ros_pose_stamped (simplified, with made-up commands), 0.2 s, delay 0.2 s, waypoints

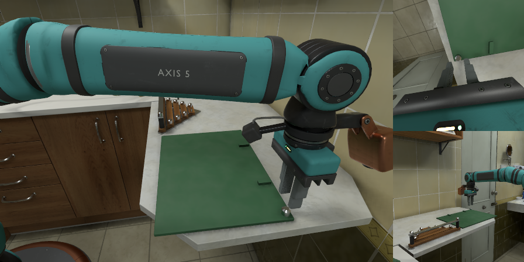R 715 -422 969, 0 0 -100, 40 91 0, 26. Camera 424 -580 1270, 44 75 -49, 85 -52 -3
pose: {position: {x: 0.7151, y: -0.4216, z: 0.9688}, orientation: {x: 0.206, y: 0.978, z: 0.000, w: 0.000}}
gripper: {position: 0.0260}

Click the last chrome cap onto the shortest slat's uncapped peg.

pose: {position: {x: 0.7147, y: -0.4219, z: 0.9378}, orientation: {x: 0.210, y: 0.978, z: 0.000, w: 0.000}}
